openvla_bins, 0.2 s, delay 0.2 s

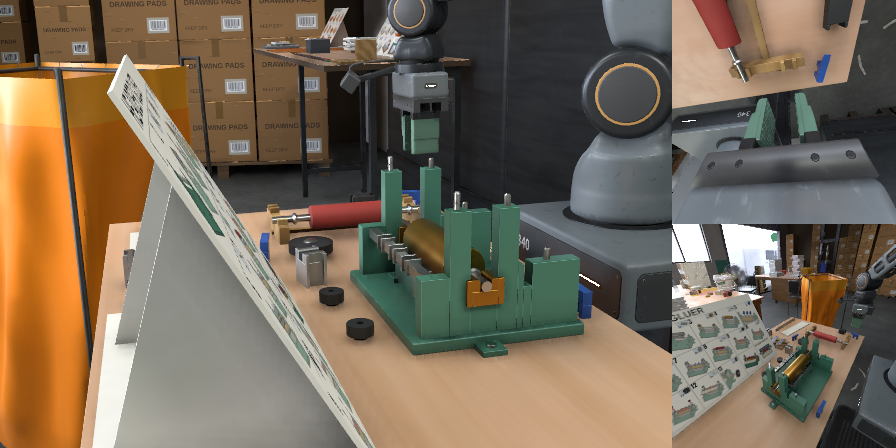R 124 -118 1176, 4 97 24, -23 -22 95, 28. Base. Camera 297, -3 -97 -25

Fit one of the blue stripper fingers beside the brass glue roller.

129 140 140 128 138 132 77 128 128 128
